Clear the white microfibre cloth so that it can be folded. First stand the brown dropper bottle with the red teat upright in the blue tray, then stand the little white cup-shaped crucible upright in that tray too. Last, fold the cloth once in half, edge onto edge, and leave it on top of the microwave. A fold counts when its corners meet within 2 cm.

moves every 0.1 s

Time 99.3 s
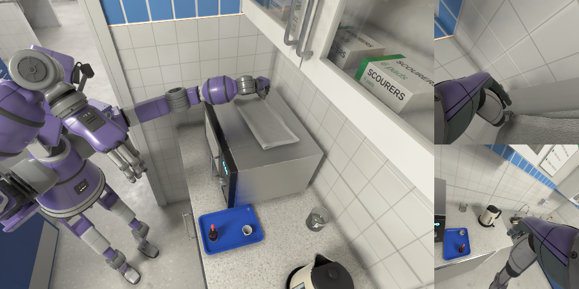C547 R446600333500600500587500450096t515488623i521606624m504606625r487607622e377591302 L557664488524591533446541426012t515465624i521438625m504439625r487439621e458646451

Lt500505501
Lt500505501
Lt500506502
hold
Lt500506502
L500499500t500510501i500497500m500497500r500496500
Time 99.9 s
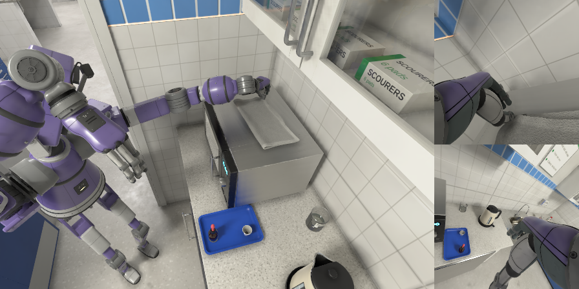C547 R446600333500600500587500450096t515488623i521606624m504606625r487607622e377592302 L557664488524591533446541426013t515467624i521438625m504438625r487438621e458646451

L498492500t500517501i500491500m500491500r500491500
L495484498500501500500t500522500i500488500m500488500r500488500
L487475495500504500500t501518499
L479470490500506500500t500504499r500495500
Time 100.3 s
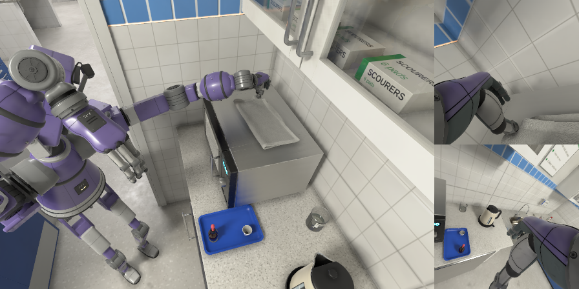C547 R446600333500600500587500450096t515488623i521606624m504606625r487607622e377592302 L553656487525591532444541428047t515488625i521427625m504427625r487426621e456645455

L468469487499509501500t500495499
L462472483499511501500t500492500
L458476481499512501500t500495500
L457479480499512502500
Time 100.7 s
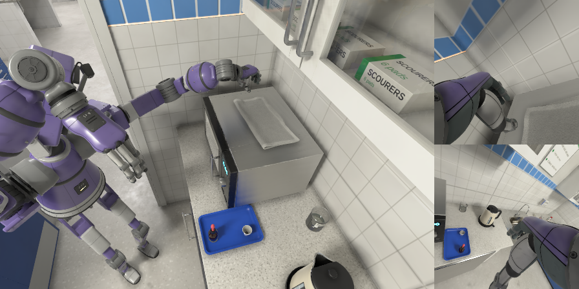C547 R446600333500600500587500450096t515488623i521606624m504606625r487607622e377591302 L538645479529592527433540438040t515481624i521426625m504426625r487426621e445646470

L458483481499511502500
L462487482499511502500
L472492487499508501500
L482494491499505501500
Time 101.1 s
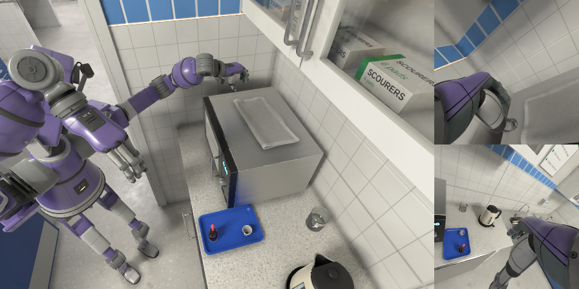C547 R446600333500600500587500450096t515488623i521606624m504606625r487607622e377591302 L524640473532592523425539447040t515481624i521426625m504426625r487425621e436647479

L491497495499503501500
hold
hold
hold
L496500491499504500500t500506500i500494500m500493500r500493500
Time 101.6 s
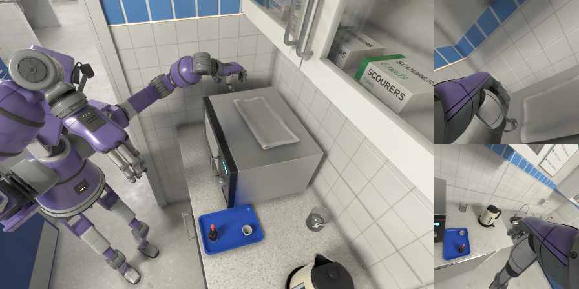C547 R446600333500600500587500450096t515488623i521606624m504606625r487607622e377591302 L523639472531593522424538448040t515481624i521426625m504426625r487425621e435647479

L491498481499508500500t500511500i500488500m500488500r500488500
L485497470500512501500t500516500i500483500m500484500r500483500
L481498461500516501500t500515500i500485500m500486500r500486500
L481499458500517500500
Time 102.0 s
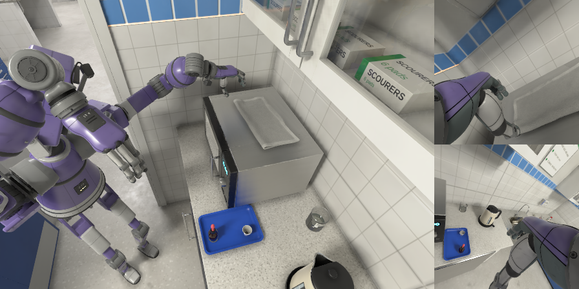C547 R446600333500600500587500450096t515488623i521606624m504606625r487607622e377591302 L517638460534593516416537461071t515496624i521409625m504410625r487409622e433647481

L482499461499517500500
L486500470499513501500
L490500480499509501500
L495501490
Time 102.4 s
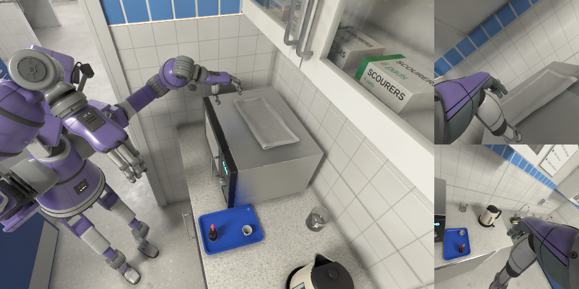C547 R446600333500600500587500450096t515488623i521606624m504606625r487607622e377591302 L511638446536593508410537478080t515501624i521406625m504406625r487406622e431648482

L499501496
hold
hold
hold
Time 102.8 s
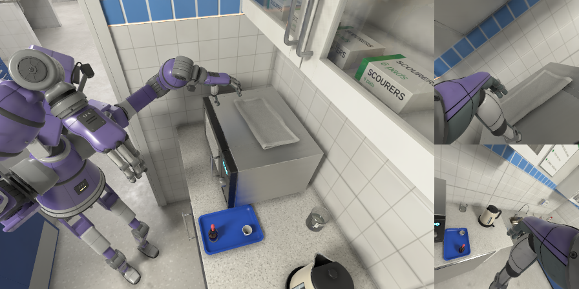C547 R446600333500600500587500450096t515488623i521606624m504606625r487607622e377592302 L511638445536593508410537478080t515501624i521406625m504406625r487406622e431648482

hold
hold
hold
hold
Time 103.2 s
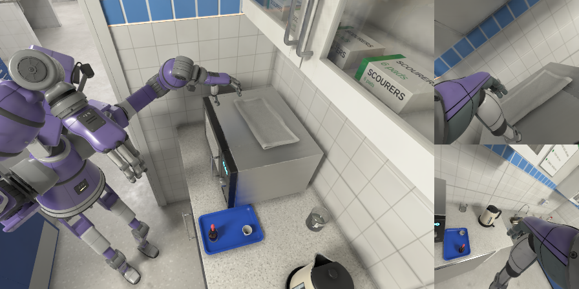C547 R446600333500600500587500450096t515488623i521606624m504606625r487607622e377592302 L511638445536593508410537478080t515501624i521406625m504406625r487406622e431648482

hold
hold
hold
hold
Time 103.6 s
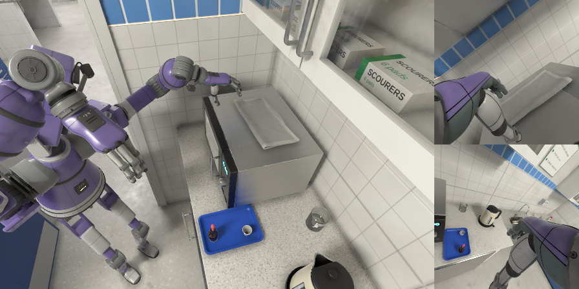C547 R446600333500600500587500450096t515488623i521606624m504606625r487607622e377592302 L511638445536593508410537478080t515501624i521406625m504406625r487406622e431648482

done
